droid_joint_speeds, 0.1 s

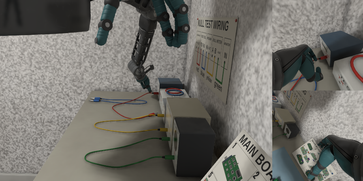R joints 50 40 -37 138 64 -97 18, 390 -96 464, 8 -10 -99, 60 80 -3, 96, tips 15 -12 123, 21 106 124, 4 106 125, -13 107 122. L joints 5 85 -118 74 -19 -36 -104, -80 811 61, 35 25 -90, 57 -82 -1, 14, tips 17 -26 106, 17 -67 107, 7 -43 74, -10 -41 66. Torso joints 688. Base. Camera 587 -414 495, -51 81 -30, 84 54 2

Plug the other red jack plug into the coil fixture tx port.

[0.00, 0.00, 0.00, 0.00, 0.00, 0.00, 0.00, 0.00, 0.000, 0.000, 0.000, 0.000, 0.000, 0.000, 0.000, 0.000, 0.000, 0.000, 0.000, 0.000, 0.22, 0.35, 0.25, 0.93, 0.83, -0.35, -0.80, 0.85, 0.000, 0.000, 0.000, 0.000, 0.000, 0.000, 0.000, 0.000, 0.000, 0.000, 0.000, 0.000, 0.000, 0.000, 0.000, 0.00]
